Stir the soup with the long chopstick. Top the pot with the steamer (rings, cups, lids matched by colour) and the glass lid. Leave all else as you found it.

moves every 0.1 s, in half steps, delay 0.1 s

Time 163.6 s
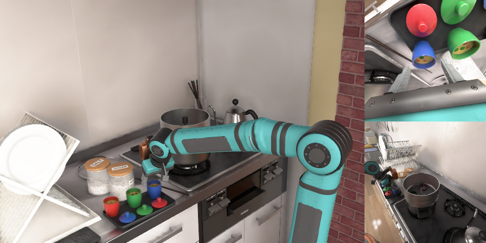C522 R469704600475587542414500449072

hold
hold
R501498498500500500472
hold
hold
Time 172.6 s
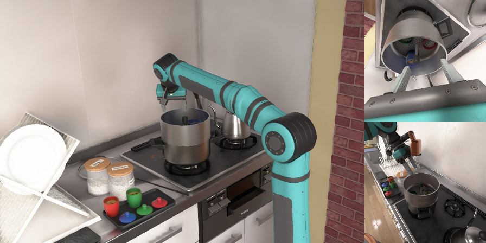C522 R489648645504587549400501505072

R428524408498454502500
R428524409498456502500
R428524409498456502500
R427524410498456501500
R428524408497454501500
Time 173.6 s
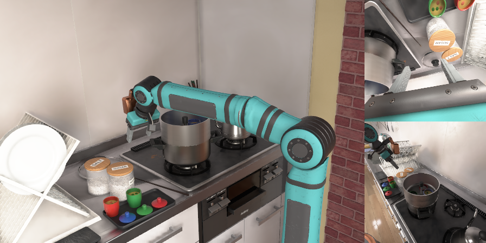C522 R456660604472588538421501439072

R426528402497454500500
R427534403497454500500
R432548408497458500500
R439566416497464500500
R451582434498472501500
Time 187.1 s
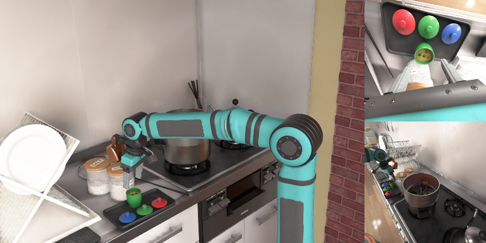C522 R451695586482598509456500410072

R502514499
R502530499
R502546499
R500548500
R502546499
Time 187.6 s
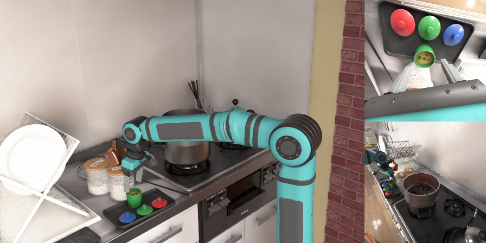C522 R451699586482598509456500410072

R502538499
R502522499
hold
hold
R502498499500500500472
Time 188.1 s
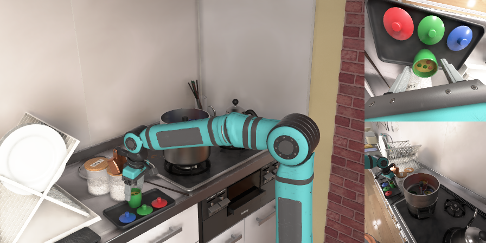C522 R451707586482598509456500410072

hold
hold
hold
hold
hold
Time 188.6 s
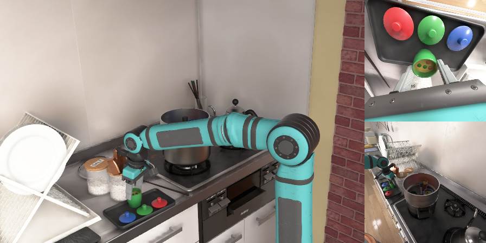C522 R451707586482598509456500410056

R501482497
R502462499
R504434500500502500500
R507412505
R516392514500506500500
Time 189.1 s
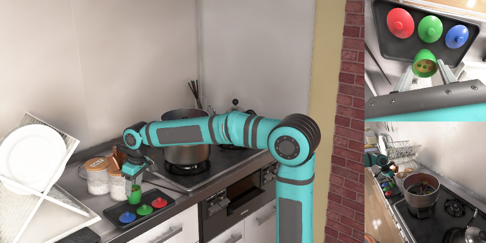C522 R451700586482598509456500410056

R526384525500508500500
R537384537500512500500
R546392548500516500500
R555402559500520500500
R563412568502524499500
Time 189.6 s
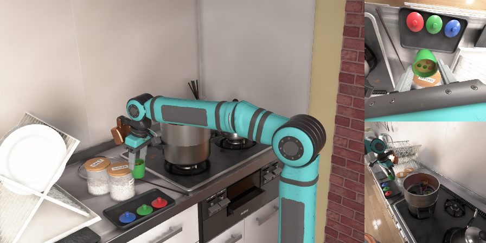C522 R457677592483598509450499414056

R569418572502526499500
R571424575502526499500
R572426576500526500500
R572426576500526500500
R572426575501526499500
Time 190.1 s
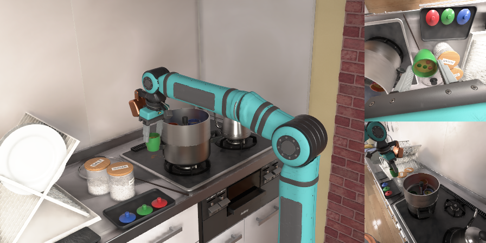C522 R472659609485598513434499425056

R572424575501526499500
R572424575501526499500
R573424575501528499500
R573426575501528498500
R573434577501528498500
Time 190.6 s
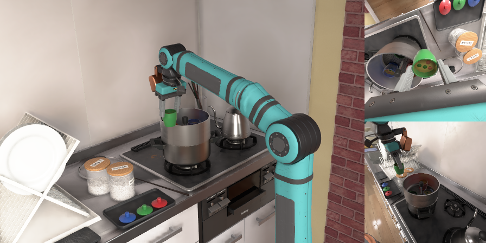C522 R488642626488598515420499440056

R576454577500526500500
R572484574500526500500
R556526559500520500500
R536556536503512499500
R517564515503506499500
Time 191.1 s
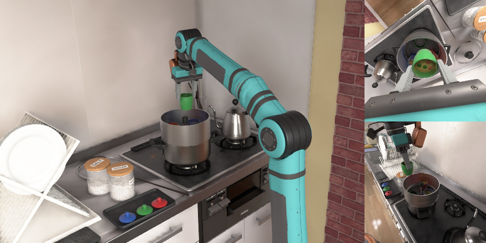C522 R504635643491598517409499458056

R507548503
R503526499
hold
R500500496
hold
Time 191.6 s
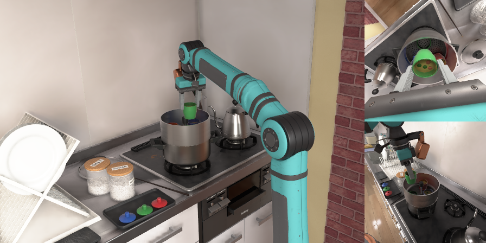C522 R506645646492598518408500460056

hold
hold
hold
hold
R500496496
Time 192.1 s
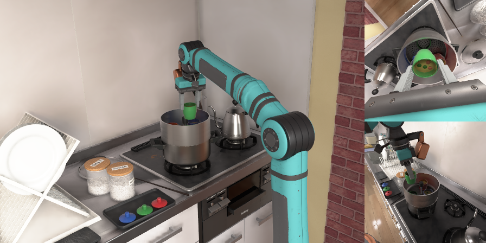C522 R506645645492598518408500460056

hold
hold
R502496496
hold
hold
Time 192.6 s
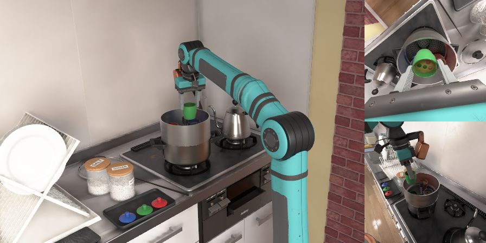C522 R506645645492598518408500460056

R502510496
R502526496
R501548498
R499564497
R499576497
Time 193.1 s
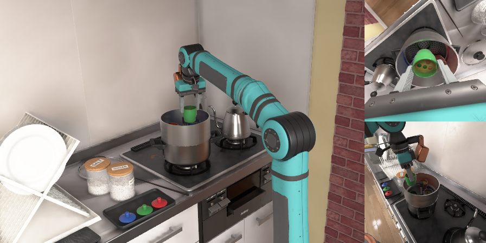C522 R506650645492598518408500460056

R502580496
R502570496
R502556496
R502538496
R502528496
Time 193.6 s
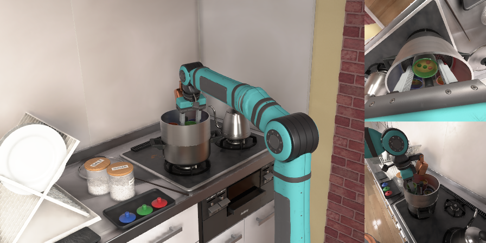C522 R506667645492598518408500460056

R502522496
R502518496
R501510498
R501502498
hold
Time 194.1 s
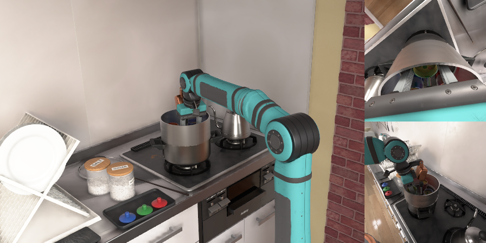C522 R506673645492598518408500460056

hold
R502498496500500500512
hold
hold
hold
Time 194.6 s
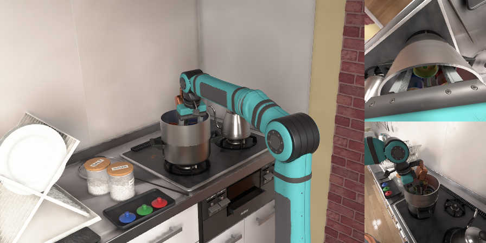C522 R506673645492598518408500460068

hold
hold
R499480497
R499460497
R497430492
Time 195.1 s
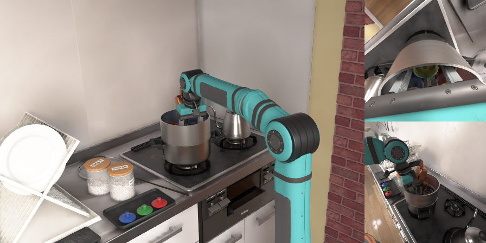C522 R506672645492598518408500460068

R495412482504498502500
R482404457507492505500
R467416431512488507467
R453450406515484511500
R445486394518482513500
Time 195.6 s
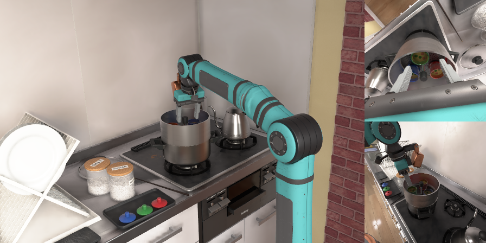C522 R502655639489597521410499457056

R443514388520482514500
R444526387520482513500
R441532387520480514500
R441536387519480514500
R442540389519480515500
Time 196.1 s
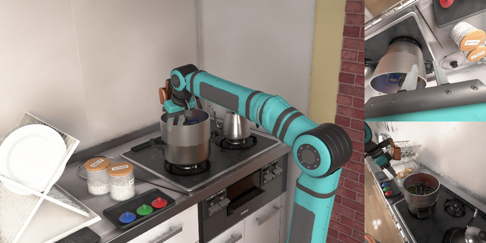C522 R489656615476591533417499444035

R445544391517482514500
R450556401516482512500
R455572412514484511500
R465586430511488509500
R476594449507492507500
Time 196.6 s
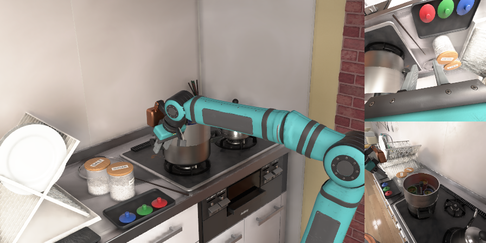C522 R477668592463583541426500433035

R486600468504494504500
R492602482
R498602490500498503500
R501596496
R501576499
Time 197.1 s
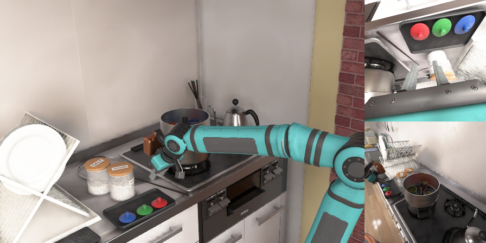C522 R473690584458580543429500430035

R501554499
R501528499
hold
hold
hold
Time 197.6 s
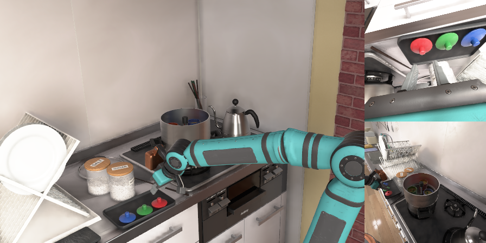C522 R473702584458580543429500430035

hold
hold
R501498501
hold
hold
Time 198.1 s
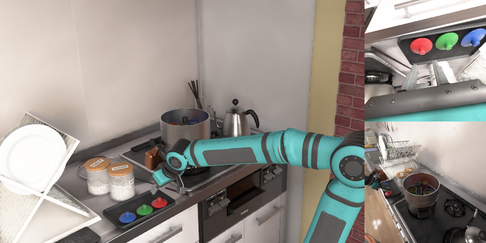C522 R473702584458580543429500430035

hold
R501510499
R501524499
R501536499
R503540500
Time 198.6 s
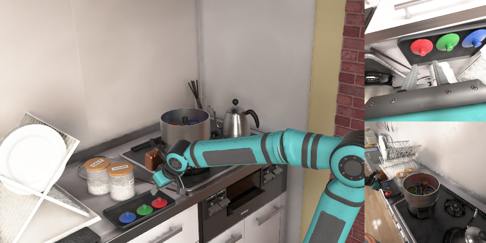C522 R473704584458580543429500430035

R503538500
R503532500
R501520499
hold
hold
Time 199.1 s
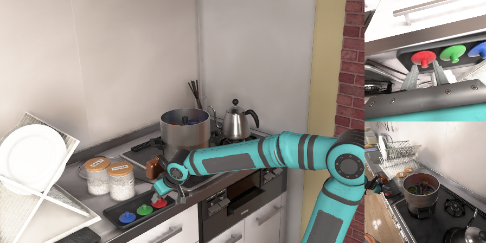C522 R473712584458580543429500430035

R501496499500500500465
hold
hold
hold
hold
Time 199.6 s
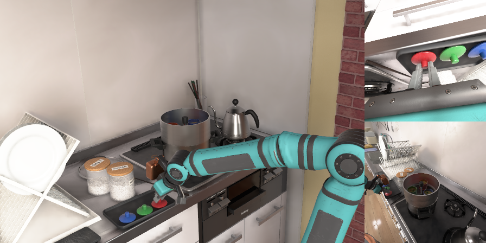C522 R473712584458580543429500430014

hold
R501482499
R501462499
R501432499
R503410500
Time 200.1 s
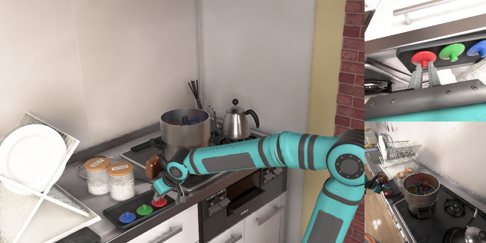C522 R473710584458580543429500430014

R501390501
R501378501
R501370501
R503370508
R506374523
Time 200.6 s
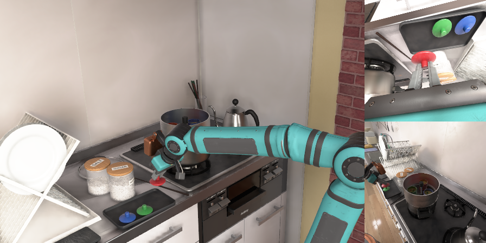C522 R473686585458580542429500430014

R507382541
R512396565500502500500
R515410585
R518430605
R520446614501504501500
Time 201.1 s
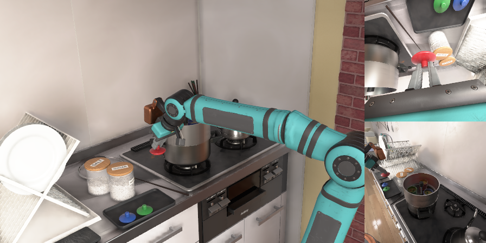C522 R475661595458581542428500430014

R521456619
R522460621503504500500
R521462623
R522464622
R522464620501504501500
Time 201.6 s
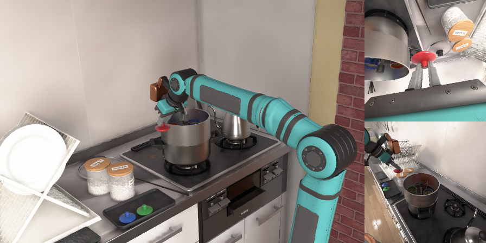C522 R479650622459580543427500431014

R522462620
R521464621
R519472618501502499500
R517500603
R514526580
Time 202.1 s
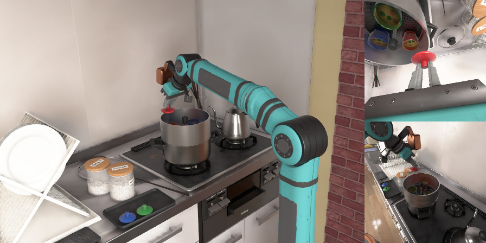C522 R484643650460580544426500433014

R509540546501502501500
R507538519
R503524503
hold
hold
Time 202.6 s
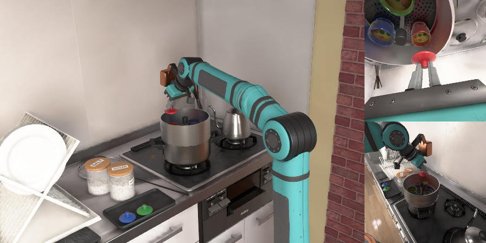C522 R486650662460580545425500434014

hold
hold
hold
hold
R500496494
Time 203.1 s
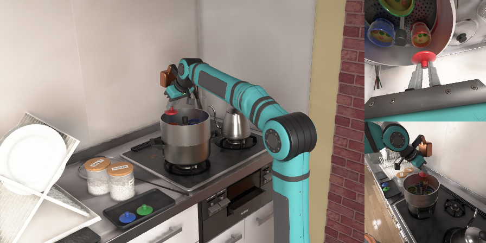C522 R486651662460580545425500434014

hold
hold
hold
R501512496
R501530496
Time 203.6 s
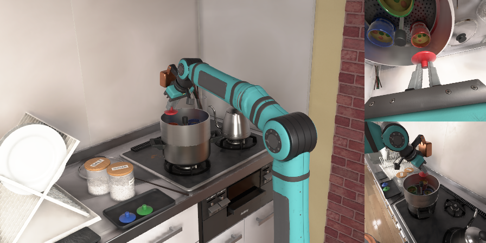C522 R485651661460580545425500434014

R500548497
R501556499
R501550499
R503538497
R501528496
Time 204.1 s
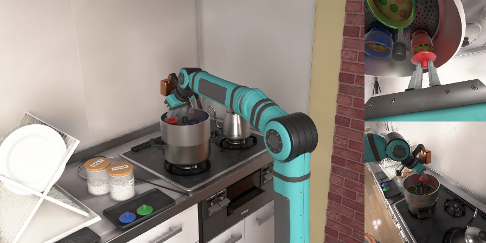C522 R485661662460580545425500434014

R501520496
R501512496
hold
hold
hold
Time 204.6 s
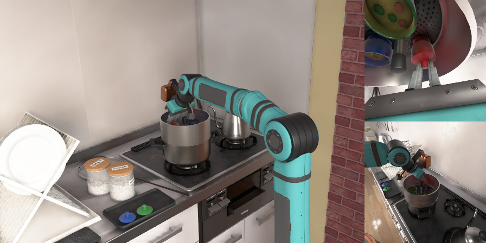C522 R485666661460580545425500434014

R501498499500500500514
hold
R500498497
hold
hold
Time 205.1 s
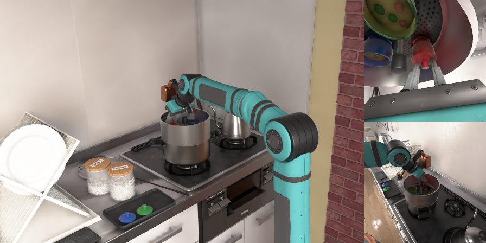C522 R486666661460580545425500434028

hold
R501480499
R501460496
R500428492
R497410479500500500507
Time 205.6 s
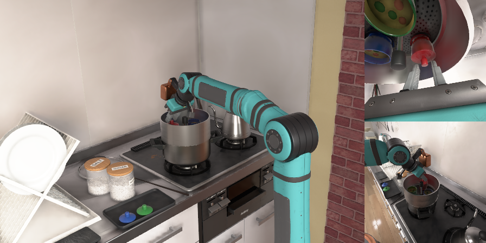C522 R485663661460580545425500434028

R489408450
R478424419
R471462394
R468502383
R467532377
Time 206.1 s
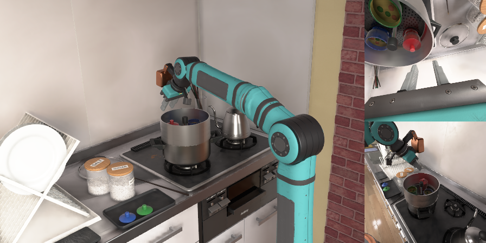C522 R482647649460580545425500434035

R467542377
R468546379500500500500
R468546379
R468548379
R468548379
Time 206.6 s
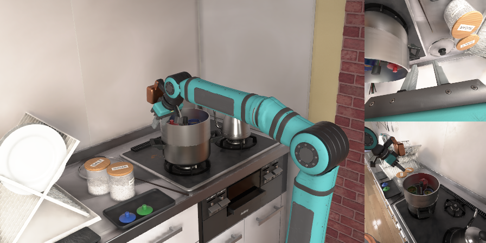C522 R474656622461580545425500434035

R468548382
R468546382
R468550382
R470556386
R472568396
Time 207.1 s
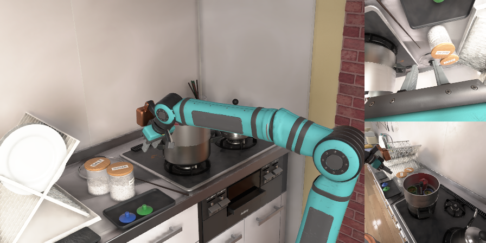C522 R467667595461580546425501434035

R476580409
R481590428
R488596447
R494596468
R496594480
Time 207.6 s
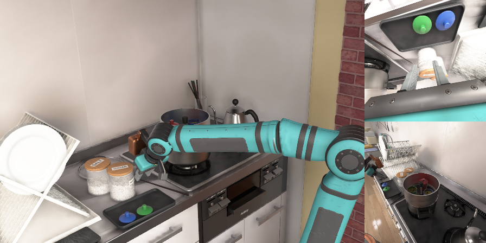C522 R461686576460580545425500434035

R499576492
R501556496
R503528497
hold
R501498499501500501500
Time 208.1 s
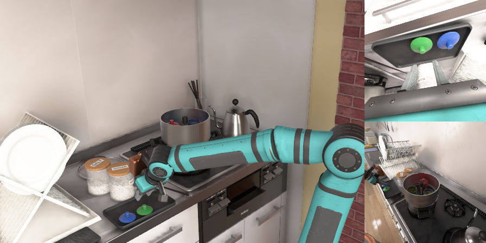C522 R461702573460580545425500434035

hold
hold
R501510501
R501524501
R501536501
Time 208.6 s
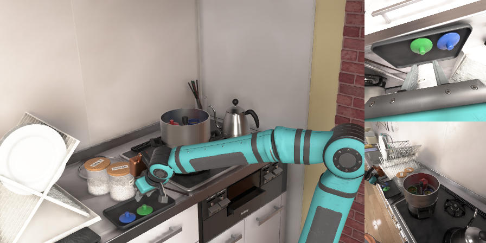C522 R461703573460580546425500434035

R501540501
R501536501
R503530500
R501518499
hold
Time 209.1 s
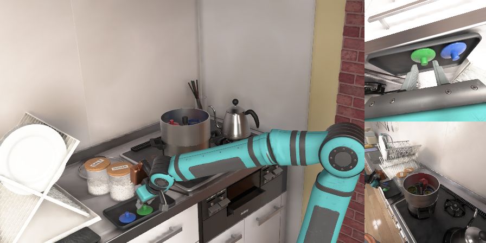C522 R461711574460580546425500434035

hold
R501498499500500500465
hold
hold
hold
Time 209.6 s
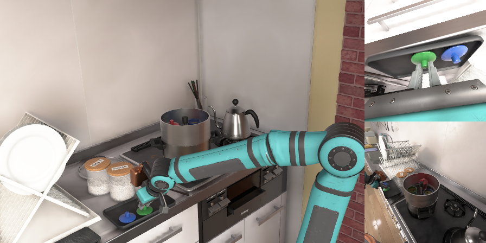C522 R461712574460580546425500434015

hold
hold
hold
R503498500
R503500503
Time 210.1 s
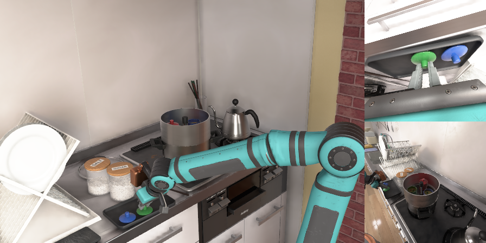C522 R461712574460580546425500434014

hold
hold
hold
R501484501
R501464501
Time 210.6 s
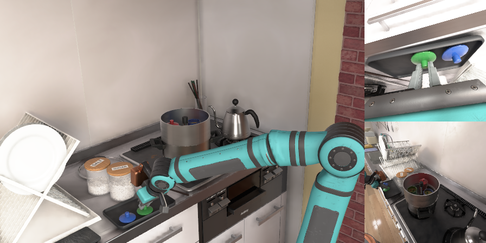C522 R461712574460580545425500434014

R501434501
R504410501
R508390509
R515382519500502500500
R524382537500506500500
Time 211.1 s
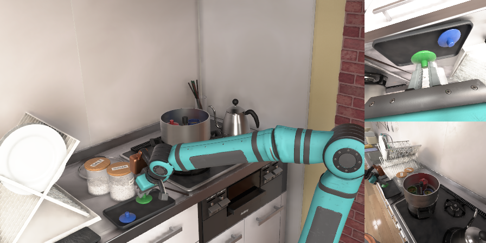C522 R461698575460580545425500434014

R533388550500508500500
R543400566500508500500
R551412576500510500500
R556424587502512501500
R559430593503512500500
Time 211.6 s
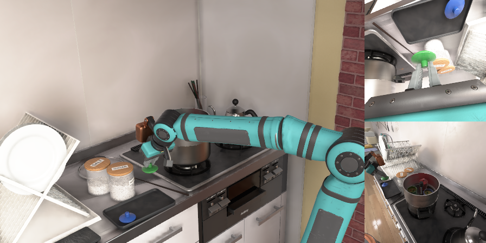C522 R469674587462580547422500438014

R561434595503512500500
R562436595501512498500
R560436595500514500500
R560438597501514498500
R561438597503514499500
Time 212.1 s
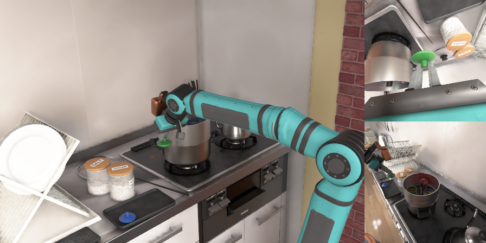C522 R482659608467580550416499445014

R561436595503512499500
R562436595502512501500
R561438595500512500500
R562448598500514500500
R560466595501514498500
